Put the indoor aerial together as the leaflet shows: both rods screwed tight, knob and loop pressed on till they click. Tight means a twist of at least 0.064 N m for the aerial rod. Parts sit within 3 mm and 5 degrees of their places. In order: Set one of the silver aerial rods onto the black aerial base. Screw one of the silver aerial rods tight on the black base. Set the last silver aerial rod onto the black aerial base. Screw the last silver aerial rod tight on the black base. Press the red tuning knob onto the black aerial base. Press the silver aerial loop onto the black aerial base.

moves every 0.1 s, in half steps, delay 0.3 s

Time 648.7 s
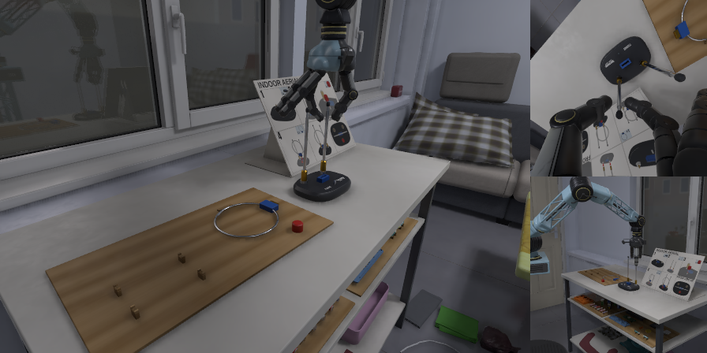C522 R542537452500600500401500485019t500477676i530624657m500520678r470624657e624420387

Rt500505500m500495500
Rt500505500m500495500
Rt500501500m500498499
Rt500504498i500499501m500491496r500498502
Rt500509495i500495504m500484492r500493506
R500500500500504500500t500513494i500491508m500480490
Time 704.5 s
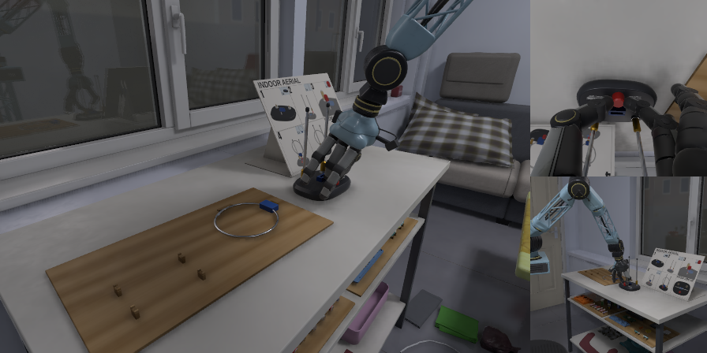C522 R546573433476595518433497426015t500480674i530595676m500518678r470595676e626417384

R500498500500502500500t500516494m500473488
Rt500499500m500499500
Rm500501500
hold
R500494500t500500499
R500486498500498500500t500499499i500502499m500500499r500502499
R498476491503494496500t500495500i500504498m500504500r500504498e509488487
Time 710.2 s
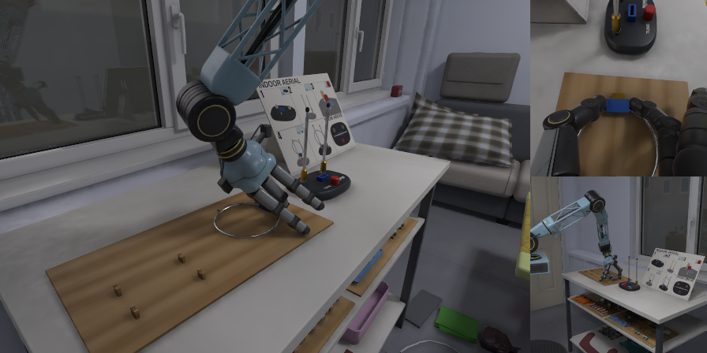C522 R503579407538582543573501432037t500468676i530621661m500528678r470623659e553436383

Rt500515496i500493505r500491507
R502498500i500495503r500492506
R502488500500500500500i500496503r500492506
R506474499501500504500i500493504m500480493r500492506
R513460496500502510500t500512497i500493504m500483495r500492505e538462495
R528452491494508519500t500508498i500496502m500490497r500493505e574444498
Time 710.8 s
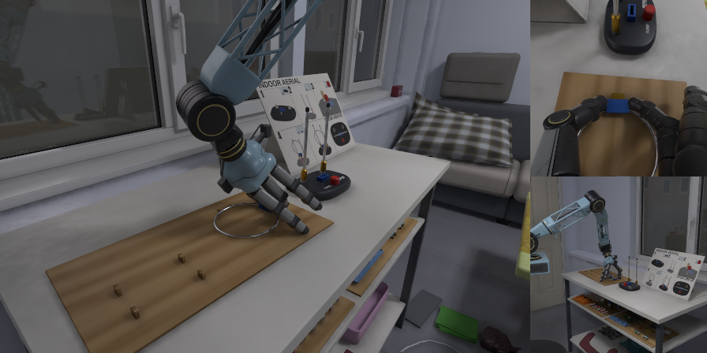C522 R503579407539582542573500432034t500469676i530610668m500526678r470615665e554436383

R547452491488514528500t500507498i500495502m500491497e601428494
R557458489485518536500t500509498i500495503m500488497r500496502e605414476
R562466486480522541500t500510497i500494503m500485495r500502499e598406456
R559472489480524539500t500512497i500495502m500483495r500503498e586416448
R553476498483526535500t500513497i500498501m500481494r500499500e585440462
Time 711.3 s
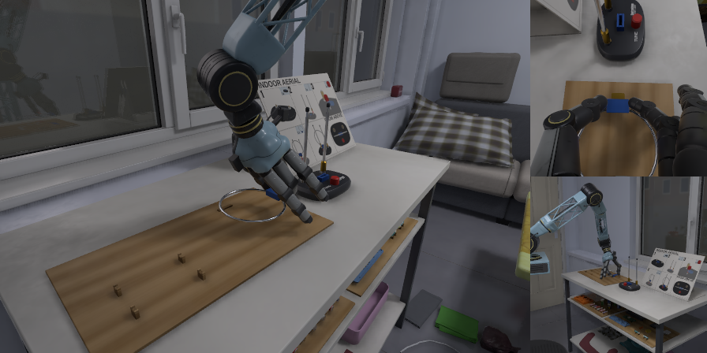C522 R509569406529588537569508428035t500469676i530603672m500527678r470606672e568424381

R548482504483526533500t500514496i500497501m500479493r500499500e591462482
R547486509483526533500r500498501
R547488518487528534500r500496502
R544490525489530535500
R544492527489532535500
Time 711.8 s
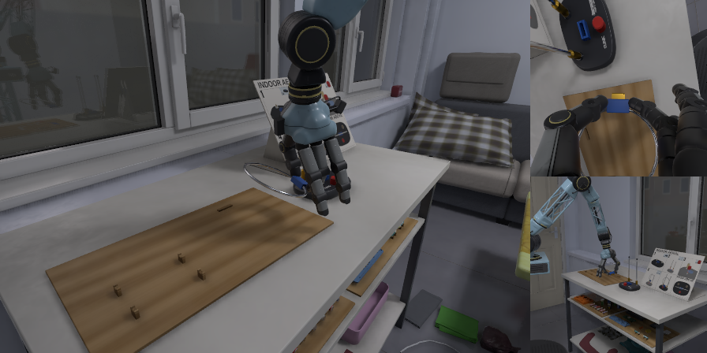C522 R523562403503598520547516413034t500470676i530597676m500527678r470604672e591405371

R543494531489534536500r500497501
R543496531490534539500
R544496535492538541500r500497501
R541498539491542543500r500496502
R534504544493542547500
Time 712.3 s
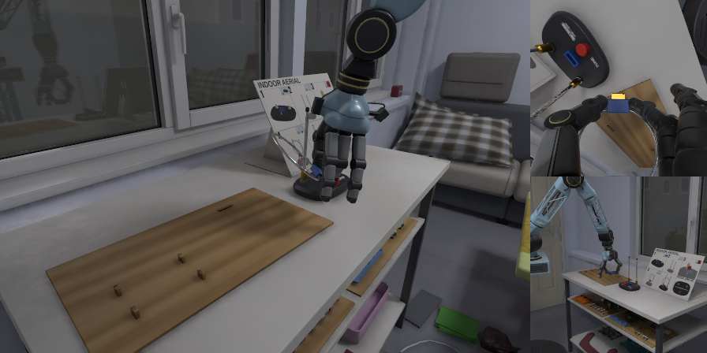C522 R535559410474596512510516402034t500470676i530594676m500527678r470599675e621403370

R523510547496544548500
R512514551501546547500
R502518553503546546500
R499522555510544541500e480540547
R500524553516542532500e463544552
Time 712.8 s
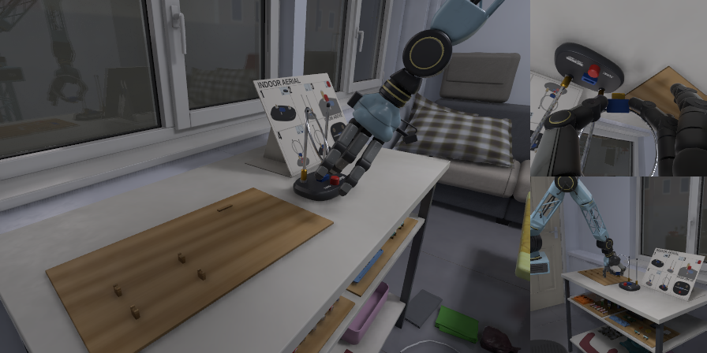C522 R543559421446582522471506405034t500470676i530594676m500527678r470595677e639409373

R498526542516536522500
R500526533514528513500
R500522518511518506500
R499518506
Rt500512497m500482494
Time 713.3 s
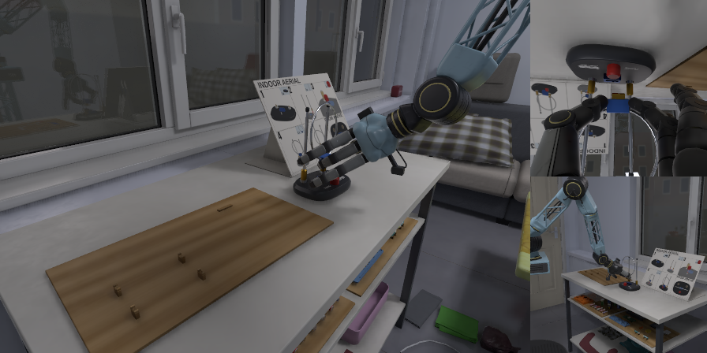C522 R542564435437559550436498423034t500470676i530594676m500527678r470594677e634420384

Rt500507498i500499500m500488496r500499500
R500500500t500506498m500490497
hold
Ri500501500r500501500
Rm500490497
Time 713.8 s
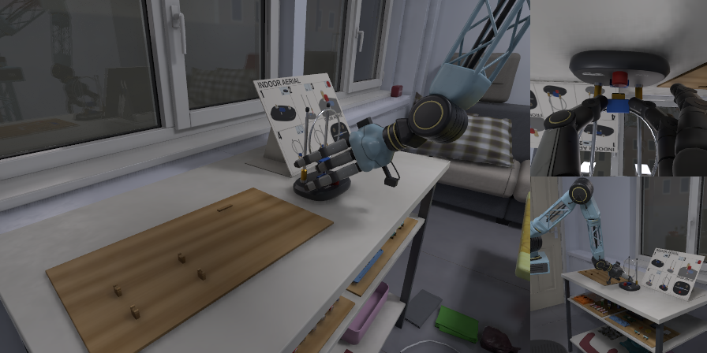C522 R542568437439554558431499428035t500469676i530594677m500527678r470594677e630424389

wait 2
R500504498498500500500m500489497
R502506498496500499500t500508498m500488496
R502508498496500499500
R502512498496500499500
R500514498496500499500
R500514500
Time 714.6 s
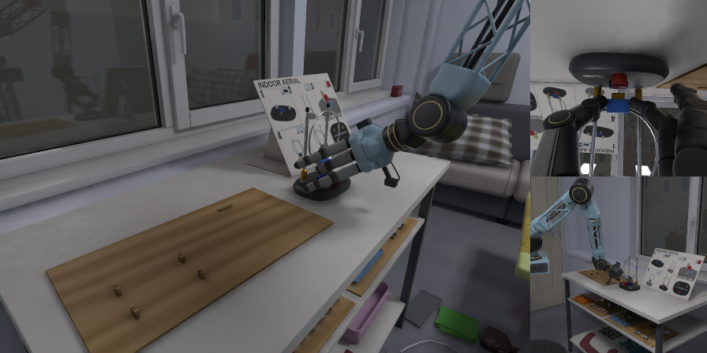C522 R542569437439555557431499428035t500469676i530595676m500527678r470594677e630424389

R500510500
R500510500t500510498m500485496r500500499
Rt500512497m500482495
R498506502t500513496m500480493
Rt500515496m500477493
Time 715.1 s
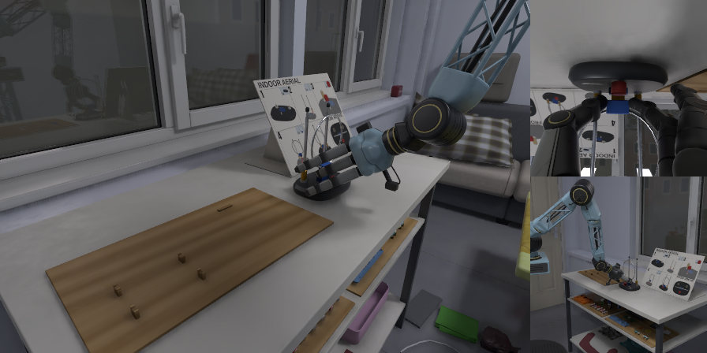C522 R543571437440557556431497428035t500469676i530594676m500527677r470594677e630426390

Rt500517495m500475491
hold
R498502502t500516495m500476492
R498498502t500515496m500477493
R498492502m500478493
R500486500t500514496
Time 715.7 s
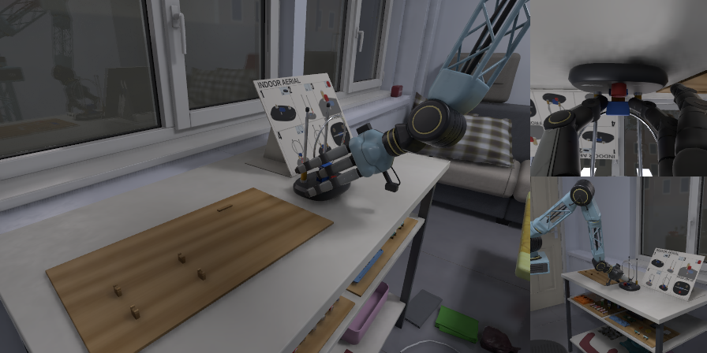C522 R543572437440557556431497428034t500470675i530594676m500527677r470594676e630427390

R500484500t500510498i500499500m500485496r500499501
R500488500t500506499m500490498
hold
Ri500501500m500490497
Rr500501500
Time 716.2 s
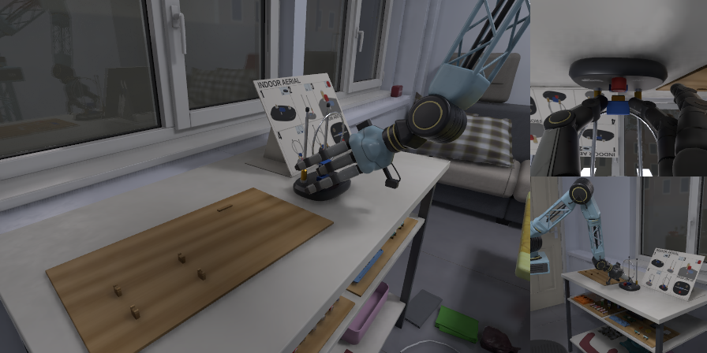C522 R543569437440557556431497428034t500469676i530594677m500527678r470594676e629424389

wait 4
R500502500498500498500t500508498m500488497
R500504502496498497500m500488496e504500499
R500508502496498497500e506504501
R502512502496500497500
R498512500
